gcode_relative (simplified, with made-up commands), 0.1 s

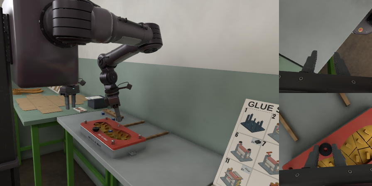R 394 69 88, 21 -12 -97, -49 -87 0, 29. L 267 391 92, 1 0 -100, -87 -49 -1, 38. Base. Camera -119 -737 399, 61 77 -19, 79 -62 3

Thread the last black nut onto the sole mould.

T1 G91 G1 X-0.5 Y0.3 Z-3.1 A0.0 B0.0 C0.0 S0.0
